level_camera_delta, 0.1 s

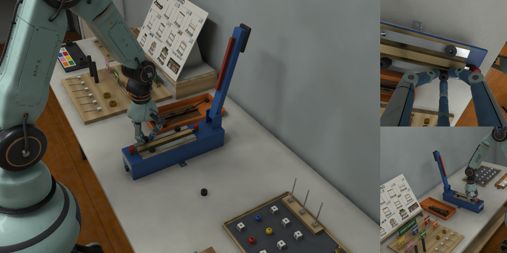R -146 761 905, 0 100 0, -97 0 -23, 20, tips 0 -17 146, 16 9 146, -15 9 146. Base. Camera 863, 0 62 78, 100 0 0

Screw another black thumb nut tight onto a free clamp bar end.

R500501500500489500493t500504500i496498500m504498500
